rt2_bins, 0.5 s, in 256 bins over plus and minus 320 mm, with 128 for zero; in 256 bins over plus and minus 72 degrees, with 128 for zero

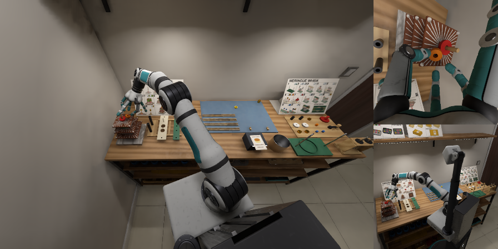R 696 316 1088, -19 58 -79, 83 52 18, 43, tips 0 -30 147, 113 -37 129, 17 24 147, -17 24 147, -113 -37 129. Base. Camera 15 162 1685, 58 -22 -79, -35 -94 0

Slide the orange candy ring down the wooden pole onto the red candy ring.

0 127 131 123 127 128 127 186 128 128 128 128 128 128 128 128 128 128 128 128 128 128 128 128 128 128
